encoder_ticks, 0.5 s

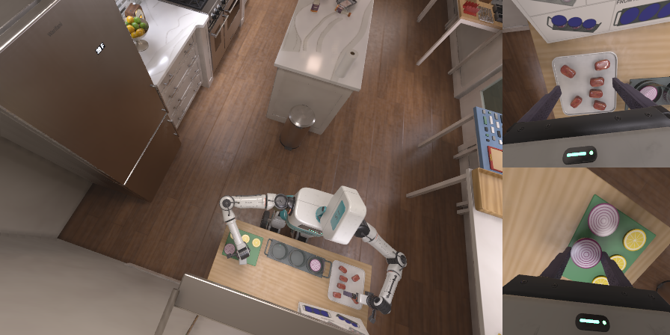R joints 89 76 -106 116 -98 75 -68, 373 -362 129, 0 0 -100, -94 -33 0, 74. L joints 42 67 -32 107 77 -106 31, 410 398 213, 0 0 -100, 3 -100 0, 128. Torso joints 380. Base. Camera 397 -417 1704, -38 -4 -92, -28 96 8
3058,2914,846,3370,935,2903,1272,74,2526,2815,1685,3271,2930,838,2399,128,380,0,0,2048

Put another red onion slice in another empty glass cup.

3138,2823,860,3483,984,2976,1464,72,2527,2814,1687,3271,2930,836,2399,128,379,0,0,2048
